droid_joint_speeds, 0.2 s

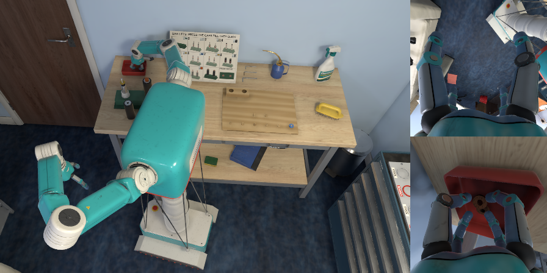R joints 36 70 -58 52 80 -47 -67, 462 -702 30, 25 -24 -94, 52 85 -8, 36, tips 0 -25 123, 24 0 123, 0 24 123, -24 0 123. L joints 149 91 -128 133 -57 80 -35, 291 308 392, 0 1 -100, 1 -100 -1, 126, tips 0 73 123, 73 0 123, 0 -73 123, -73 0 123. Torso joints 596. Base. Camera -327 734 1552, 12 -55 -83, -97 -26 3

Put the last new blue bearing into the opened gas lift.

[0.01, 0.33, 0.09, 0.40, 0.11, -0.24, -0.06, 0.72, 0.000, 0.000, 0.000, 0.000, 0.000, 0.000, 0.000, 0.000, 0.000, 0.000, 0.000, 0.000, 0.00, 0.00, 0.00, 0.00, 0.00, 0.00, 0.00, 0.00, 0.000, 0.000, 0.000, 0.000, 0.000, 0.000, 0.000, 0.000, 0.000, 0.000, 0.000, 0.000, 0.000, 0.000, 0.000, 0.00]
